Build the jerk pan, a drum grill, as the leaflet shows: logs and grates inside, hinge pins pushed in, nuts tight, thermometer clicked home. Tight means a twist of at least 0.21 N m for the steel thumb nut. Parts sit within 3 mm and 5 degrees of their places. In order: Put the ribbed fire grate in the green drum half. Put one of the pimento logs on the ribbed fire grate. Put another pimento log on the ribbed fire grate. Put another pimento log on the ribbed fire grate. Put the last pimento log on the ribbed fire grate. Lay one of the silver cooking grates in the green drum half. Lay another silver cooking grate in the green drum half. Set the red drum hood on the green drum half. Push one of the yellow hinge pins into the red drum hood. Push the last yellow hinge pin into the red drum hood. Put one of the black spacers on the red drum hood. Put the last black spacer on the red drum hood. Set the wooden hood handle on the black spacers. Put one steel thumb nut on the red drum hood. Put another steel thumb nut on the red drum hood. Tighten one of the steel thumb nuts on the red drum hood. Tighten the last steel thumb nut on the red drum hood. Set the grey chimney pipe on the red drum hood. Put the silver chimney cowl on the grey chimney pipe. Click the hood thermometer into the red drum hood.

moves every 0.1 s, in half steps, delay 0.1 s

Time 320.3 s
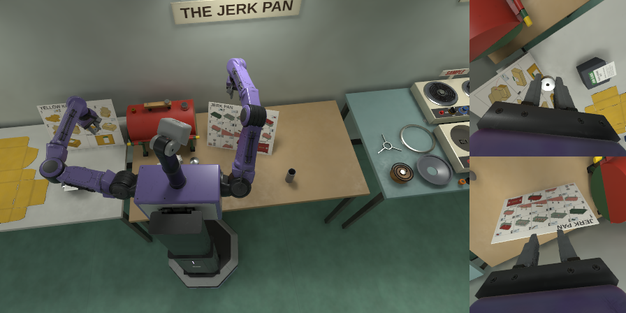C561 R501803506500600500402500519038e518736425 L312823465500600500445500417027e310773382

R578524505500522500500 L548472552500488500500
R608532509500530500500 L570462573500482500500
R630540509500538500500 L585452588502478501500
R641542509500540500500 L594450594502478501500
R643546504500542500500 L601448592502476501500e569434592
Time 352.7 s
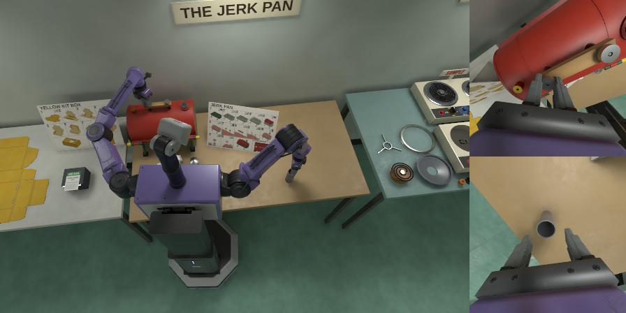C561 R582865432500600500519500598066e553738400 L376817507500600500578500438025e343781432

hold
hold
hold
hold
L500498500500500500513
hold
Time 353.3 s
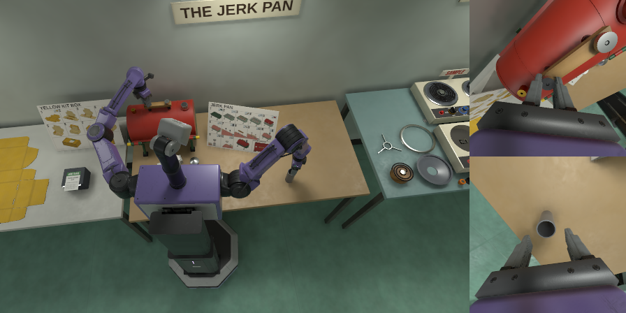C561 R582865432500600500519500598066e553738400 L376817507500600500574500433027e343781432

hold
hold
L499500497500490500500
L499500497500472500500
L498500499500442500500
L500500500500412500500e500484500
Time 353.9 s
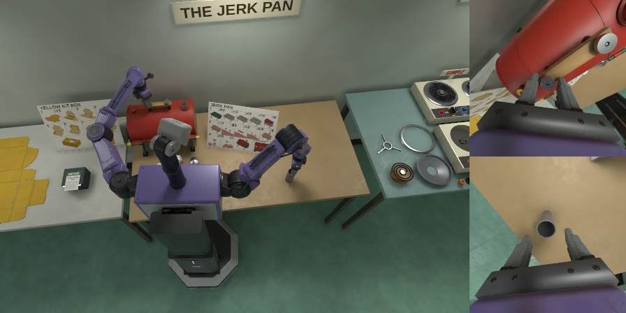C561 R582865432500600500519500598066e553738400 L376817507500600500579500438038e343780432

L500500500500386500500
L500500500500370500500
L500500500500362500500e498474495
L498498499500358500500
L500498500500358500500
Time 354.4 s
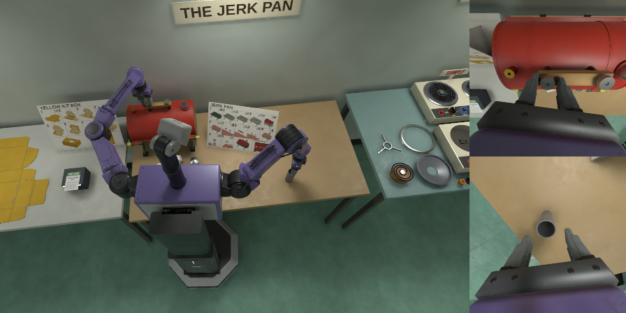C561 R582865431500600500519500598066e553737400 L376817507500600500599500514038e343775431

L500500500500356500500e501474496
L500500500500356500500
L500500500501356498500
L500500500500358500500e504472495
L500498500500358500500
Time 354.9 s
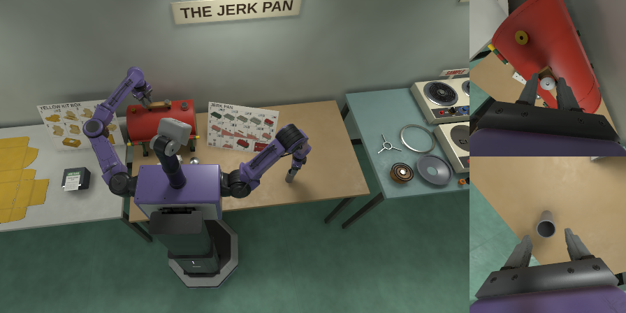C561 R582865432500600500519500598066e553737400 L376817507500600500543500590038e343769430

L501498498500358500500e504476495
L500498500500356500500
L500500500500356500500
L500500500500356500500e509472495
L498500499500356500500
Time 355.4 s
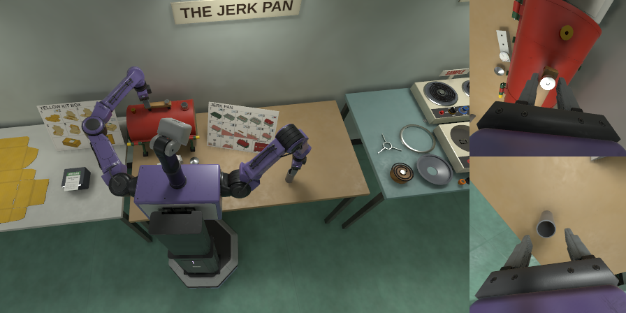C561 R582865431500600500519500598066e553737400 L377817507500600500448500586038e344763429

L498500499500358500500
L500500500500358500500e511472494
L500498500501358498500
L500498500501356498500
L500498500500356500500e515472495
